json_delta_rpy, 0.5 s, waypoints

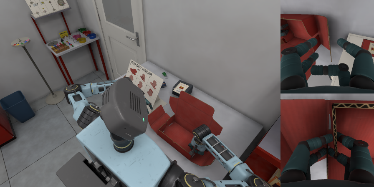R 430 -148 27, 14 -1 -99, 7 100 1, 0, tips 18 6 122, 19 19 131, -19 7 124, -19 -7 125. L 426 226 139, 16 -49 -86, 20 86 -46, 40, tips 18 28 131, 19 -28 131, -19 -28 131, -19 -22 91. Base. Camera -106 -262 991, 50 51 -70, 64 -76 -8

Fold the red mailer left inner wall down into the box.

{"right": {"position": {"x": 0.1, "y": -0.2, "z": -3.8}, "rotation": {"roll": -0.5, "pitch": 0.0, "yaw": -0.1}, "thumb": {"thumb_x": 0.5, "thumb_y": 15.6, "thumb_z": -13.2}, "index": {"index_x": 0.0, "index_y": -23.0, "index_z": -8.8}, "middle": {"middle_x": 0.0, "middle_y": -12.2, "middle_z": -6.2}, "ring": {"ring_x": 0.0, "ring_y": 12.7, "ring_z": -6.6}}, "left": {"position": {"x": 4.1, "y": 35.8, "z": -54.9}, "rotation": {"roll": -5.1, "pitch": 0.2, "yaw": -1.2}, "thumb": {"thumb_x": 0.0, "thumb_y": 0.6, "thumb_z": -0.1}, "middle": {"middle_x": 0.0, "middle_y": -0.4, "middle_z": 0.0}, "ring": {"ring_x": 0.0, "ring_y": 0.0, "ring_z": -7.0}}, "base": {"forward": 0.1, "left": 0.0, "turn_left": 0.0}}
